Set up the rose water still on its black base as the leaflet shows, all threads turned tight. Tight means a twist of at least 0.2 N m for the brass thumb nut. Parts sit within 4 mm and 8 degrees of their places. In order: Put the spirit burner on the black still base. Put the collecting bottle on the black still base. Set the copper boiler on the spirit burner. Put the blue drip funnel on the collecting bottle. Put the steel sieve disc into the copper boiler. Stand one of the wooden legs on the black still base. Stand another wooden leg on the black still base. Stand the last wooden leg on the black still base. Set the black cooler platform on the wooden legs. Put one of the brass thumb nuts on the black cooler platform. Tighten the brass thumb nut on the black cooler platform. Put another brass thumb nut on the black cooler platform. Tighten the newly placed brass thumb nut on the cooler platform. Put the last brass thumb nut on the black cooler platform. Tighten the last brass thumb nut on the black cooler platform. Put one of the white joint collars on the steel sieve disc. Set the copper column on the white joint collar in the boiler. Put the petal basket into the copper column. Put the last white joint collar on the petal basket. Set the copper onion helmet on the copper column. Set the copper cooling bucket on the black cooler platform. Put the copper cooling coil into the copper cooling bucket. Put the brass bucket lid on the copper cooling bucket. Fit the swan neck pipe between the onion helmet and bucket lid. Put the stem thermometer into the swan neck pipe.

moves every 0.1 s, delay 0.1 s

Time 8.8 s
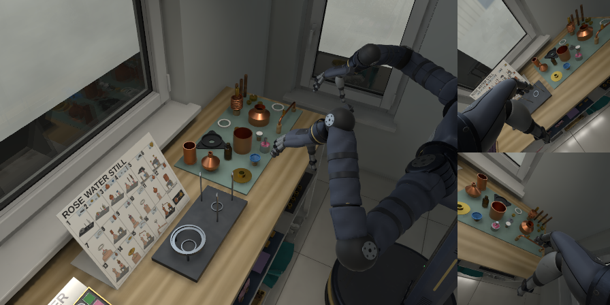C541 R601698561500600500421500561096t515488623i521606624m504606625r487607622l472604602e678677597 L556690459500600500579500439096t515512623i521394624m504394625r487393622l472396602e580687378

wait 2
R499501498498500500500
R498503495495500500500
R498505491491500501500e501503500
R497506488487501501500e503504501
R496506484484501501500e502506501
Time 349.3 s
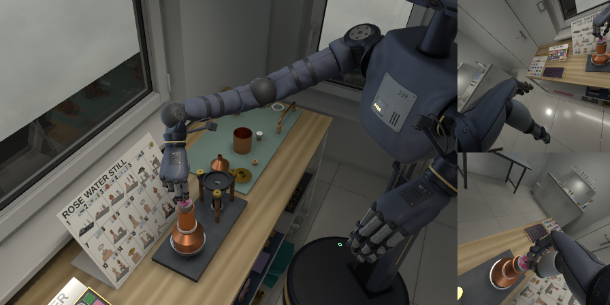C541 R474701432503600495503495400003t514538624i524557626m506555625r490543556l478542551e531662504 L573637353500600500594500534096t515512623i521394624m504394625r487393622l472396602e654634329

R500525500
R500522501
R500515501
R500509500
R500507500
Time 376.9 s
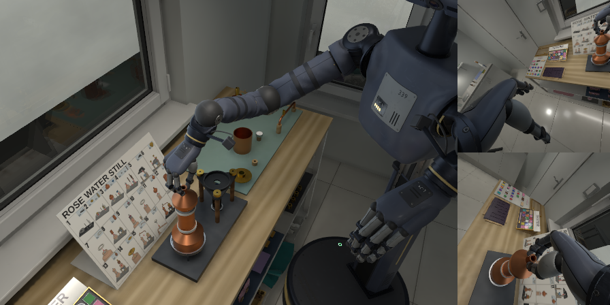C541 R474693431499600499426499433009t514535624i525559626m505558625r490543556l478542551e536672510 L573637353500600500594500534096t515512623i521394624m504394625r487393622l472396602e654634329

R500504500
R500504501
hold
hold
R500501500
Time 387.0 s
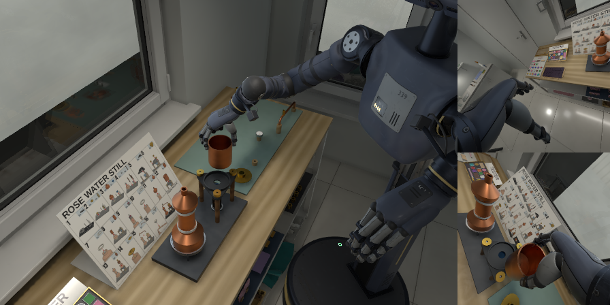C541 R497699482500600500401500485072t515502625i524589626m506589625r490543556l478542551e556685548 L573637353500600500594500534096t515512623i521394624m504394625r487393622l472396602e654634329

R497510478500496500500
R499508490
R500503497499499500500
hold
hold
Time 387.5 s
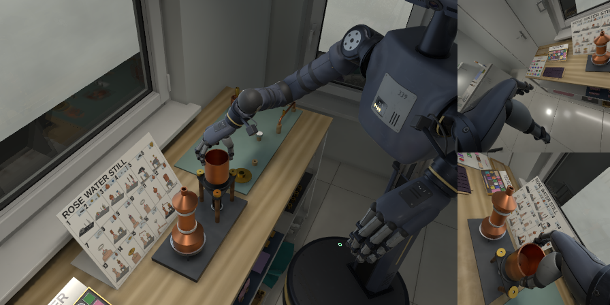C541 R496703473500600500402500479072t515502625i524589626m506589625r490543556l478542551e555687543 L573637353500600500594500534096t515512623i521394624m504394625r487393622l472396602e654634329

hold
R500501500
R500503500
R500505501
R501505501
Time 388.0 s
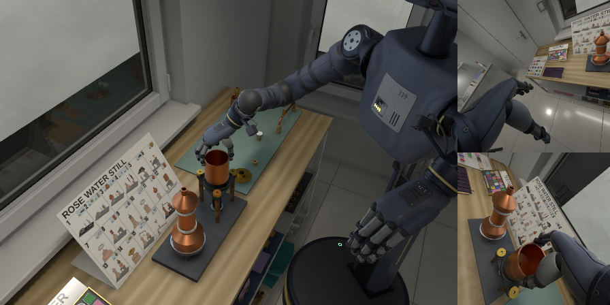C541 R496704473500600500402500479072t515502625i524589626m506589625r490543556l478542551e555687544 L573637353500600500594500534096t515512623i521394624m504394625r487393622l472396602e654634329

R501505500
R500504500
R500504500
R500504500500500501500
R500503500
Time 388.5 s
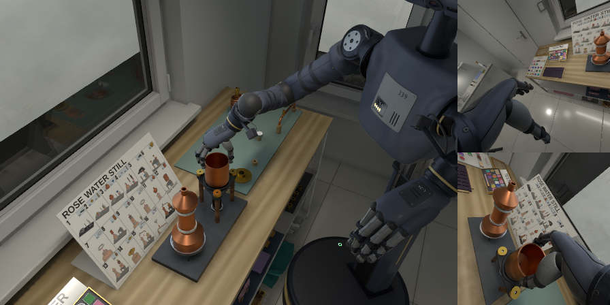C541 R496707473500600500402500479072t515502625i524589626m506589625r490543556l478542551e557688544 L573637353500600500594500534096t515512623i521394624m504394625r487393622l472396602e654634329

R500503500
R501503500
R501503500
R500503500
R500504500
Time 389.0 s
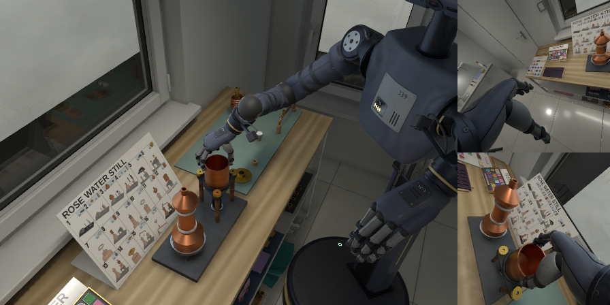C541 R496709473500600500402500479072t515502625i524589626m506589625r490543556l478542551e558689544 L573637353500600500594500534096t515512623i521394624m504394625r487393622l472396602e654634329

R500503500
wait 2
R500501500t501518500i499491500m500490499
Rt500499500i500499500m500499500
Rt500499500i500502500m500501500
Rt500498500i500503500m500503500
Rt500498500i500504500m500504500
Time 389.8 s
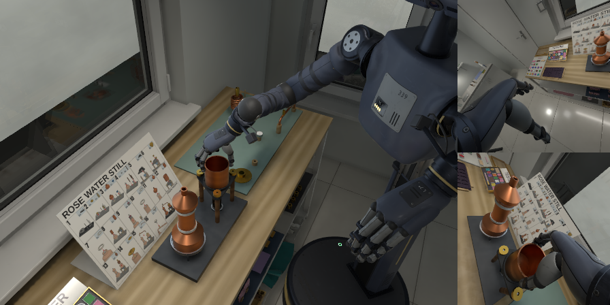C541 R496710473500600500402500479077t515499625i524591626m506591625r490543556l478542551e558689544 L573637353500600500594500534096t515512623i521394624m504394625r487393622l472396602e654634329

Rt500496500i500505500m500508500r500499502l500499501
Rt500497500i500505500m500506500r500498506l501497503
Rt500499500r500499505l500499504
Rl501499503
Rr500500502l500501504
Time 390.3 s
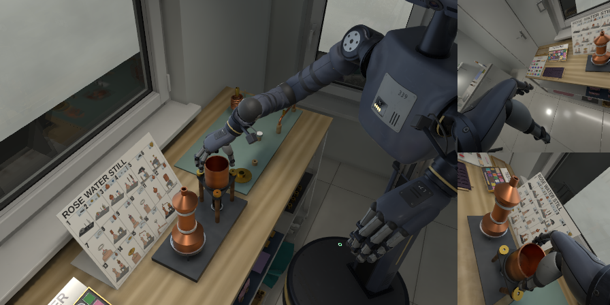C541 R496710473499600500402500479087t515496625i524597626m506598625r490541561l478540555e558689544 L573637353500600500594500534096t515512623i521394624m504394625r487393622l472396602e654634329

R500496501r500500502
R500490501r500500502l500500503
R500486500r500500502
R500486500r500500502
R501490500r500500502l501500501
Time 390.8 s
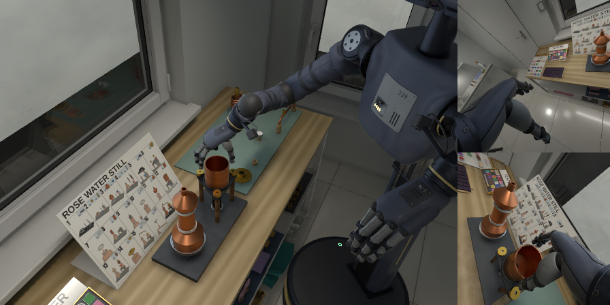C541 R496705473499600500402499479087t515496625i524598626m506598625r490541564l478540559e556688544 L573637353500600500594500534096t515512623i521394624m504394625r487393622l472396602e654634329

hold
R500499500r500499501l501499501
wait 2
L500499500
Re500496502 L500497500e501496500
R500501500e501493502 L500494500e501492500
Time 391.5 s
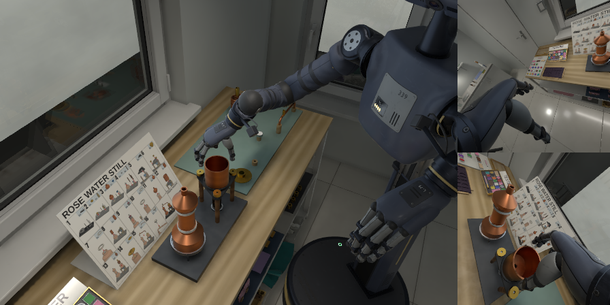C541 R496704473499600500402500479087t515496625i524598626m506598625r490540566l479539560e556687544 L573637353500600500594500534096t515512623i521394624m504394625r487393622l472396602e654634329

Re503492502 L500491501e501490500
Re505491502 L500488501e500488500
Re506489502 L500485500e501485500
Re507487502 L500483500e501483500
Re507486501 L500482500e501482500
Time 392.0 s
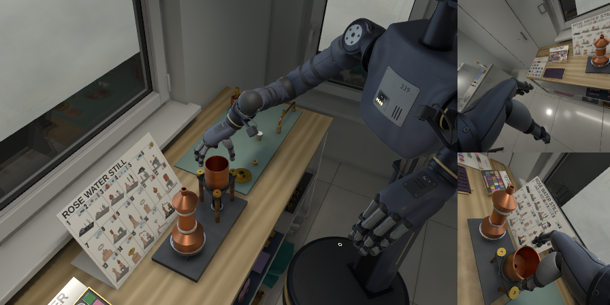C541 R496704473500600500402500479087t515496625i524598626m506598625r490540566l479539560e558681545 L573630353500600500594500534096t515512623i521394624m504394625r487393622l472396602e654627329

Re507485501 L500481500e500481500
Re507485501 L500480500e500481500
Re507485501 L500480500e499481500
Re507485500 L500480500e499481500
Re506484500 L500480500e500480500
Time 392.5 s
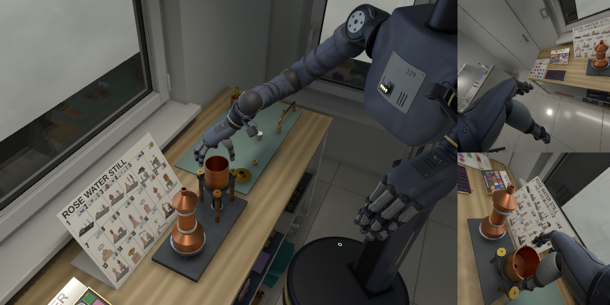C541 R496704473500600500402500479087t515496625i524598626m506598625r490540566l479539560e562673546 L573619353500600500594500534096t515512623i521394624m504394625r487393622l472396602e653616329

Re506484500 L500481501e502480500
Re506485499 L501483501e502481500
Re505487499 L501485500e502484500
R500499500e503490499 L500488500e501487500
Re502493500 L500491500e500491500
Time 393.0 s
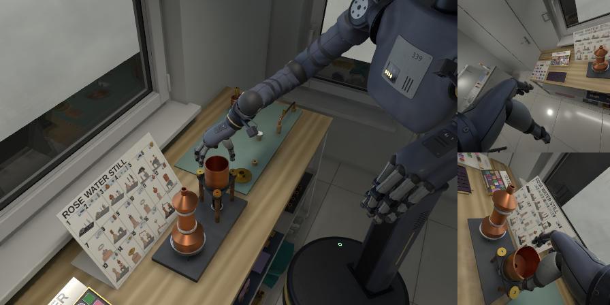C541 R496704473500600500402500479087t515496625i524598626m506598625r490540566l479539560e565665545 L573610353500600500594500534096t515512623i521394624m504394625r487393622l472396602e654606329

R500499500 L500493500e499494500
L500496500e499497500
Le500499500
hold
hold
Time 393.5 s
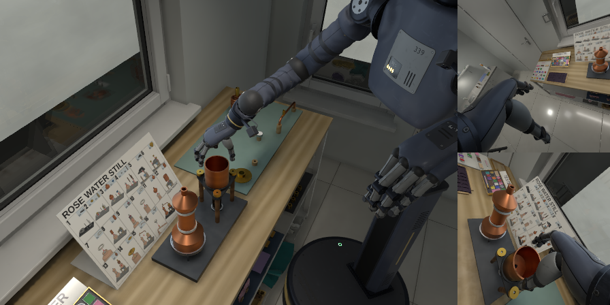C541 R496704473500600500402500479087t515496625i524598626m506598625r490540566l479539560e565664545 L573608353500600500594500534096t515512623i521394624m504394625r487393622l472396602e654605329

R500492504500503500500t500504500i500496500m500495500
R501485510500506500500t500511500i500489500m500488500
R503482523500509500500i500489500m500488500
R504483537500512500500t500510500i500490500m500488500
R505487546500514500500t500510500i500489500m500488500
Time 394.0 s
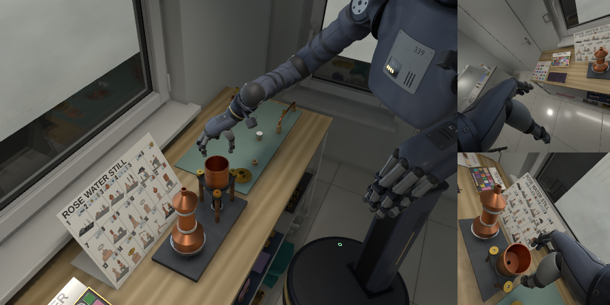C541 R497697483499600500400499493062t515507625i524585626m506584625r490540566l479539560e567662551 L573608352500600501594500534096t515512623i521394624m504394625r487393622l472396602e654605329

R506492550500515499500t500509500i500489500m500488500
R506495551500516499500t500509500i500488500m500489500
R506497551500517500500t500509500i500494500m500495500
R506500551501517500500t500502499i500496499m500498499e518487528
R506502551501516500500t501517496i499489497m500490497r500500498l500501498
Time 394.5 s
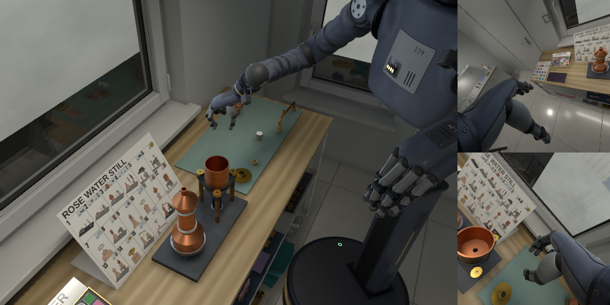C541 R500694511500600500403500524035t515520625i524571626m506571625r490540566l479539560e577657567 L573608353500600501594500534096t515512623i521394624m504394625r487393622l472396602e654605329

R506504552500516499500t500502500i500499500m500499500r500501500l500501500
R506506551500516499500t501513497i499495499m500495499r500500499l500500499
R506507551501516500500t499496501i500504501m500504501r500500501l500500501
R506509550501516500500i500503501m500503501
R506511550501516500500
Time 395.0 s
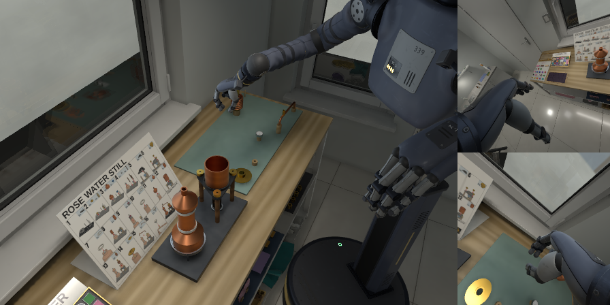C541 R504698539500600500414500552026t515527624i523568625m506568625r490540566l479539559e589650578 L573608353500600500594500534096t515512623i521394624m504394625r487393622l472396602e654605329

R506513550500515500500e517491512
R506514549500515500500e515491510
R506513549501515500500
R506513550501514500500
R507514550501513500500
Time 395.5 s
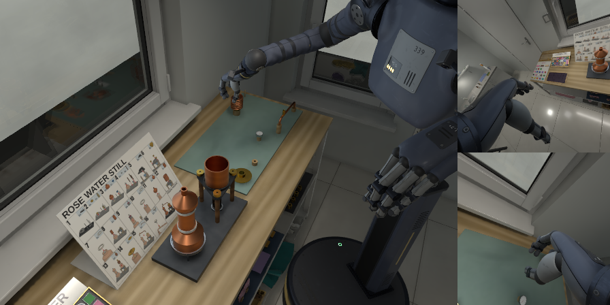C541 R507705567500600500433500574030t515525624i523569626m506569625r490540566l479539560e598647582 L573608353500600500594500534096t515512623i521394624m504394625r487393622l472396602e654604329

R507514549500512500500
R507514549500512500500e508497504
R507514549501511500500e505496504
R507513549501510500500
R508513549500510500500
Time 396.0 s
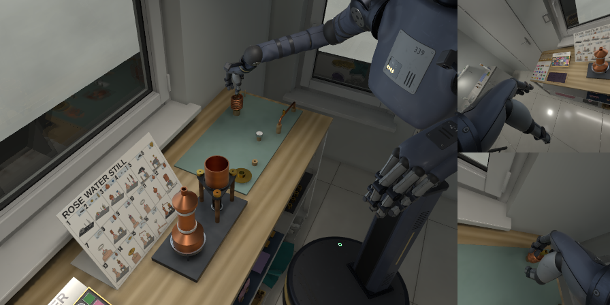C541 R511713594500600500450500587030t515525624i523569626m506569625r490540566l479539560e602645584 L573608353500600500594500534096t515512623i521394624m504394625r487393622l472396602e654605329

R508514548500509500500
R508513546501507500500
R507511542501506500500e495497502
R505508532501504500500
R503506520501503500500
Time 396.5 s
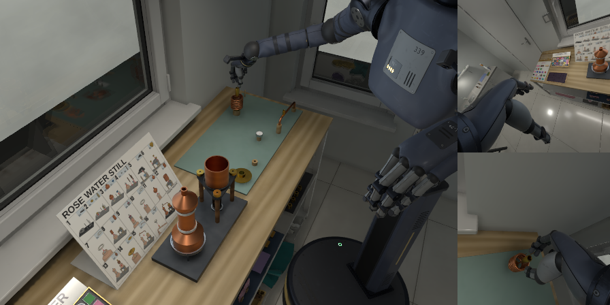C541 R515720618501600500462501592030t515525624i523569626m506569625r490540566l479539560e601644584 L573608353500600500594500534096t515512623i521394624m504394625r487393622l472396602e654605329

R501503510
hold
hold
hold
R500507500
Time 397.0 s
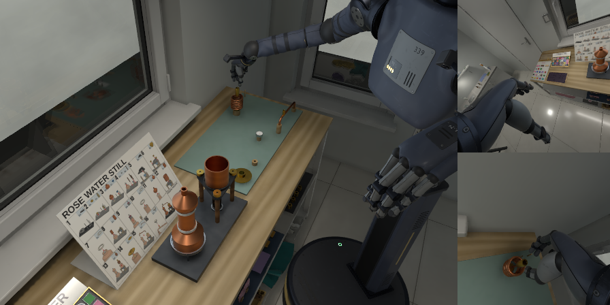C541 R515721620501600500463500593030t515525624i523569626m506569625r490540566l479539560e600645584 L573608353500600500594500534096t515512623i521394624m504394625r487393622l472396602e654605329

R500514500
R500519501500500501500
R500520501
R501517500
R500511500
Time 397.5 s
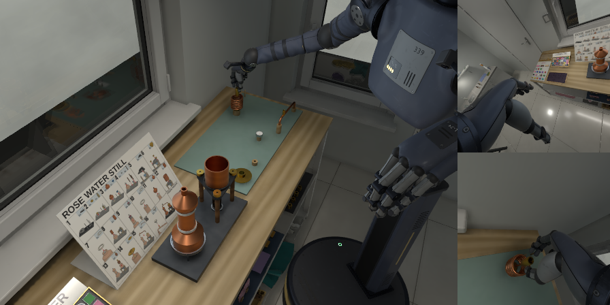C541 R515730621500600500463500593030t515525624i523569626m506569625r490540566l479539560e597649580 L573608353500600500594500534096t515512623i521394624m504394625r487393622l472396602e654605329

R500506499
hold
hold
Rt500503500i500495500m500496500
Rt500504500i500494500m500495500
Rt500504500i500494500m500495500
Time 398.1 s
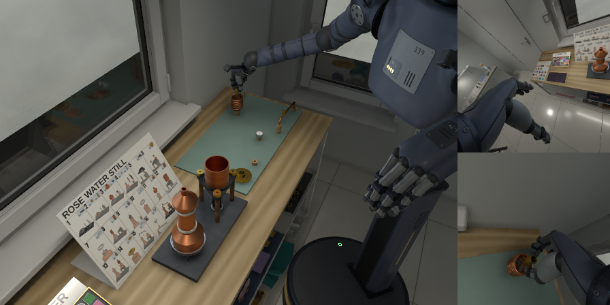C541 R515731620500600500463500593024t515527624i524565626m506566625r490540566l479539560e597650580 L573608353500600500594500534096t515512623i521394624m504394625r487393622l472396602e654605329

Rt500504500i500494499m500495500
Ri500494499m500495500
Rt500503500i500495500m500495500
Rt500499500i500498500m500495500
Ri500501500m500495500
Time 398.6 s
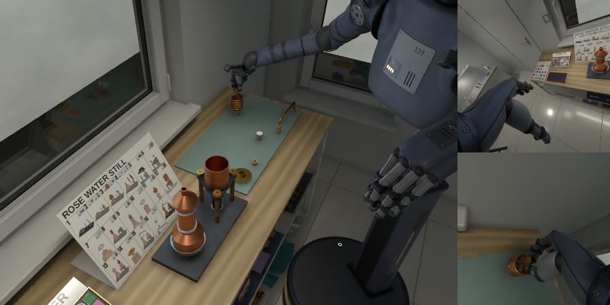C541 R515731620500600500463500593014t515529624i524559626m506559625r490540566l479539560e597650580 L573608353500600500594500534096t515512623i521394624m504394625r487393622l472396602e654605329

Rt500501500i500499500m500499500
Rt501508499i499496499m500499499r500500499l500500499
Rt501512497i499494498m500498498r500500497l500500497
Rt501508498i499496499l501500497
R500499500t501508498i499495499m499496498r500500497
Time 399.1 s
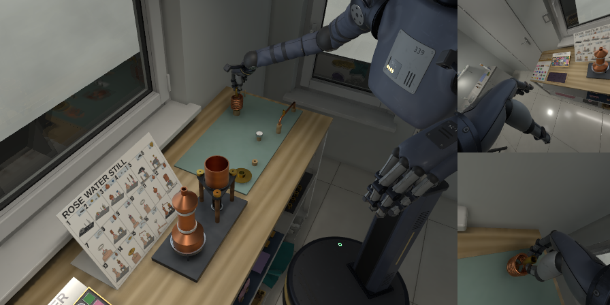C541 R515731620500600500463500593012t515531624i524558625m507558625r490540563l479539557e597650580 L573608353500600500594500534096t515512623i521394624m504394625r487393622l472396602e654605329

R500494500r500500497l501501498
R500488500l500500498
R500482500t501509498i499495498r500500497l500500498
R501479500l500500498
R500481500t501510497i499494497r500501497l500501498e504488509
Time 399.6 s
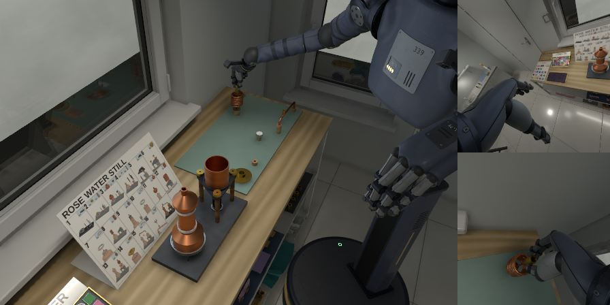C541 R515726621500600500463500593012t515531624i524558626m506557625r490540560l479540554e599648581 L573608353500600500594500534096t515512623i521394624m504394625r487393622l472396602e654605329

R500486500t501511496m500496498l500501498
R500493500t501512497i499493498m500495498l500501498
Rr500501499
Rt501511497l500501499
Rr499501499
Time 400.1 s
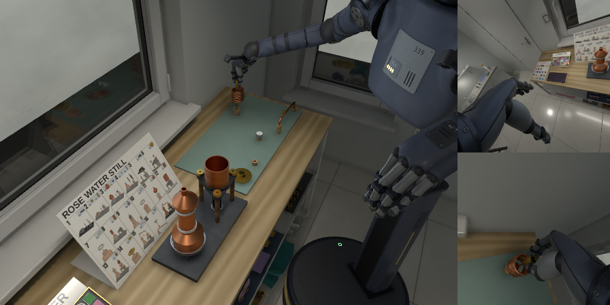C541 R516721621500600500463500593011t515532624i524558626m506557625r490542557l478541551e600645584 L573608353500600500594500534096t515512623i521394624m504394625r487393622l472396602e654605329

R500498499500499500500
R500491496500498500500
R499483490500497500500
R498476478500495500500
R497474466500493500500
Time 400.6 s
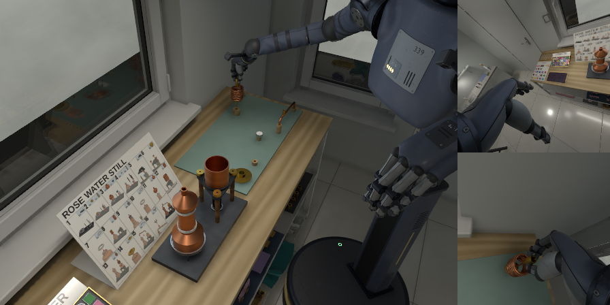C541 R515715615500600500458500591011t515532624i524558626m506557625r490542556l478542551e603642586 L573608353500600500594500534096t515512623i521394624m504394625r487393622l472396602e654605329

R496475457499491500500
R495477452499489499500e504493505
R494479450500487499500e500492505
R494480450500486500500e498493504
R494481450499486500500e496495503
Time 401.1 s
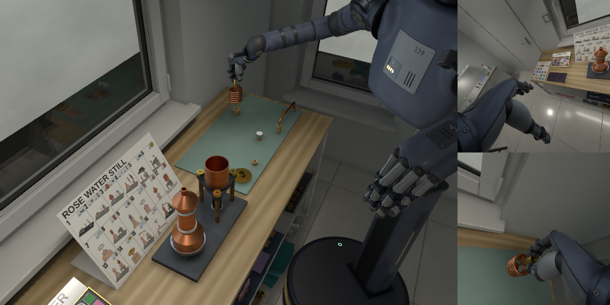C541 R512702590500600501440499580011t515532624i524558626m506557625r490542556l478542551e605639588 L573608353500600500594500534096t515512623i521394624m504394625r487393622l472396602e654605329

R495481450499486500500e492495503
R495481450499485500500
R494481450500484500500
R494481450500483499500
R494481450499483499500e478491502
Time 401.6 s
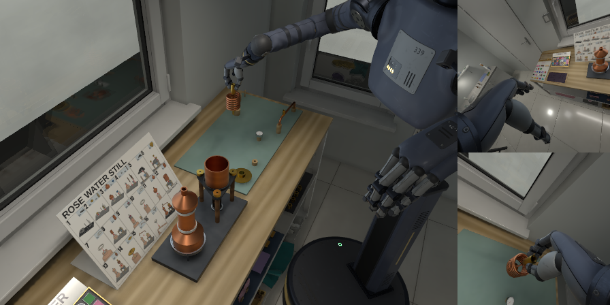C541 R509693565500600501421500561011t515532624i524558626m506557625r490542556l478542551e601637589 L573608353500600500594500534096t515512623i521394624m504394625r487393622l472396602e654605329

R494481450499484500500
R494482450499484500500
R494482449499483500500
R494482449500483500500
R493482450500484500500
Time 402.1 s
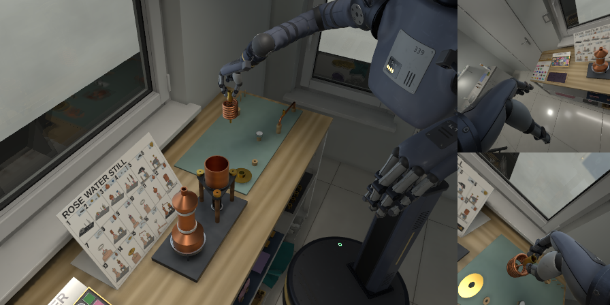C541 R505682534500600501405500531011t515532624i524558626m506557625r490542556l478542551e584636587 L573608353500600500594500534096t515512623i521394624m504394625r487393622l472396602e654605329

R493483449499484500500
R493484449499485500500
R493485449499486500500
R492485449499486500500
R492485449499486500500
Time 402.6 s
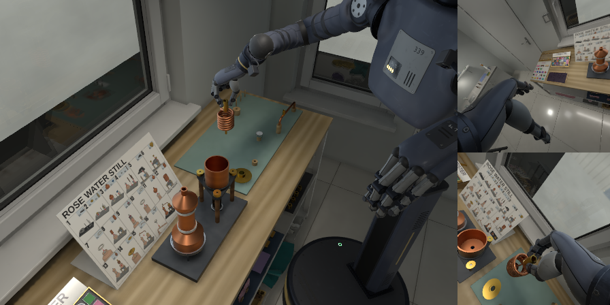C541 R501673506500600500400500503011t515532624i524558626m506557625r490542556l478542551e567646572 L573608353500600500594500534096t515512623i521394624m504394625r487393622l472396602e654605329

R492486448500488500500t500511496i498492497m500496498r500501499
R493487449500489500500
R493490451499490500500
R494495455499492500500
R495501467499495501500
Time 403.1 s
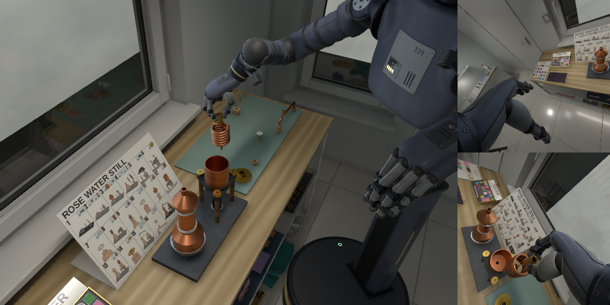C541 R497668478501600500402501482011t513531624i523557625m506557625r490543556l478542551e553652550 L573608353500600500594500534096t515512623i521394624m504394625r487393622l472396602e654605329

R497506481500497501500
R499505493t503512497
R501501499499499500500
R501500501
hold
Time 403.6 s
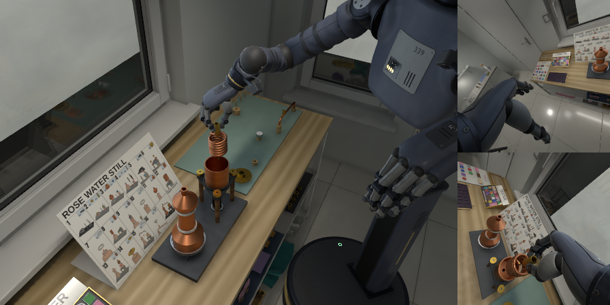C541 R496670473500600500402500479011t514531624i524557625m506557625r490543556l478542551e552653546 L573608353500600500594500534096t515512623i521394624m504394625r487393622l472396602e654605329

R500501500
R500507499500500502500
R500516499500500503500
R501524499499501502500
R500530500e511507505
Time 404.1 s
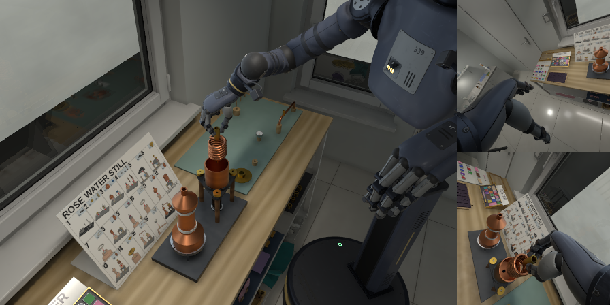C541 R496677473498600499402497479011t514531624i524557625m506557625r490543556l478542551e555655547 L573608353500600500594500534096t515512623i521394624m504394625r487393622l472396602e654605329

R500533500500500501500e510506505
R500532500
R501526500
R501518500
R501509500
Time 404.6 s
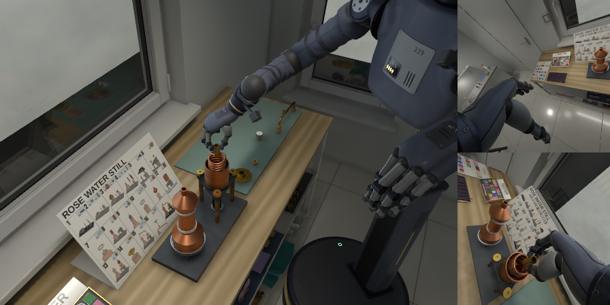C541 R496692473497600499402497479011t514531624i524557625m506557625r490543556l478542551e560659549 L573608353500600500594500534096t515512623i521394624m504394625r487393622l472396602e654605329

hold
hold
R500500500 L500500500
R500502500
R500503500
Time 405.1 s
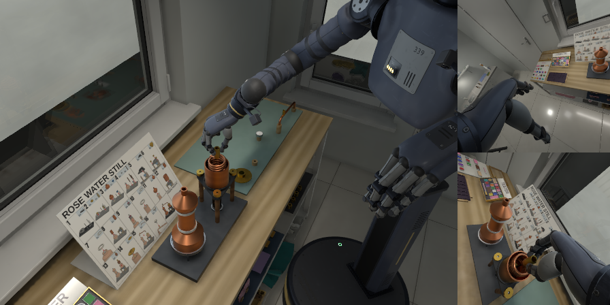C541 R496693473497600499402497479011t514531624i524557625m506557625r490543556l478542551e560659549 L573608353500600500594500534096t515512623i521394624m504394625r487393622l472396602e654605329

R500504500
R500504500
R500503501
R500502501
R500502501
